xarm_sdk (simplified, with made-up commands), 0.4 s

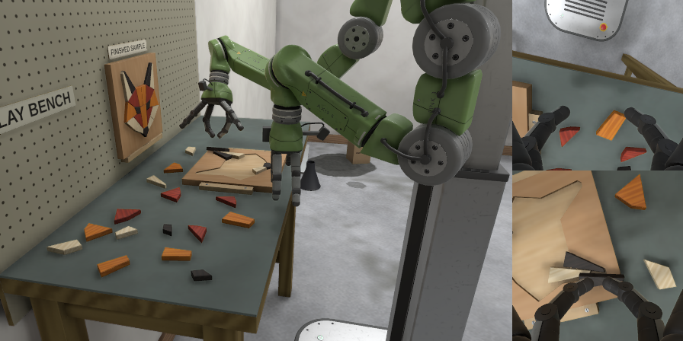R 517 -185 86, 0 44 -90, 97 -23 -11, 126, tips 18 -103 128, 18 104 128, -18 13 146, -18 -13 146. L 253 119 77, 1 0 -100, -22 98 0, 126, tips 18 99 131, 18 -104 128, -18 -41 147, -18 41 147. Base. Camera 142 895 449, 20 -90 -39, -98 -22 0
right.set_servo_cartesian([516.8, -185.1, 85.7, -173.2, -25.1, 73.9])
right.set_gripper_position(850)
right.move_thumb(18.5, -103.1, 128.3)
right.move_index(18.4, 103.7, 128.1)
right.move_middle(-18.4, 13.0, 146.4)
right.move_ring(-18.4, -12.7, 146.4)
left.set_servo_cartesian([253.2, 118.6, 76.6, -180.0, 0.7, -167.4])
left.set_gripper_position(850)
left.move_thumb(18.4, 98.7, 130.9)
left.move_index(18.4, -103.6, 128.2)
left.move_middle(-18.4, -40.7, 146.9)
left.move_ring(-18.4, 40.6, 146.8)
base.move(0.0, 0.0, 0.0)

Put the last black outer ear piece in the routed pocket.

right.set_servo_cartesian([518.4, -185.5, 84.7, -173.1, -25.1, 73.9])
right.move_thumb(18.4, -102.8, 128.7)
right.move_index(18.4, 103.4, 127.5)
right.move_middle(-18.4, 13.6, 146.9)
right.move_ring(-18.4, -12.8, 147.1)
left.set_servo_cartesian([253.4, 117.5, 75.6, -180.2, 0.2, -167.3])
left.move_thumb(18.4, 98.8, 131.2)
left.move_index(18.4, -103.5, 128.4)
left.move_middle(-18.4, -41.0, 147.0)
left.move_ring(-18.4, 40.7, 146.8)
base.move(0.0, 0.1, 0.0)
